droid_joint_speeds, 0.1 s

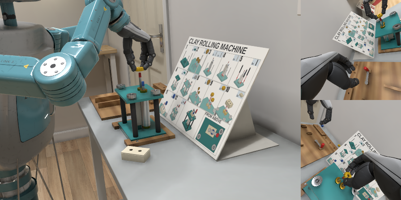R joints 95 13 -54 104 61 -98 38, 516 18 210, 0 0 -100, 78 63 0, 17, tips 15 28 124, 24 60 125, 6 61 125. L joints 90 81 -48 133 85 -82 37, 447 301 193, -1 0 -100, -97 26 1, 25, tips 15 -27 125, 24 -67 125, 7 -67 125. Torso joints 181. Base. Camera 730 -923 393, -19 94 -29, 98 17 -8

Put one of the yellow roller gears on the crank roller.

[-0.05, 0.02, -0.03, 0.03, -0.04, 0.03, 0.00, 0.98, 0.000, 0.000, 0.000, 0.000, 0.000, 0.000, 0.000, 0.000, 0.000, 0.00, 0.00, 0.00, 0.00, 0.00, 0.00, 0.00, 0.73, 0.000, 0.000, 0.000, 0.000, 0.000, 0.000, 0.000, 0.000, 0.000, 0.000, 0.000, 0.000, 0.00]
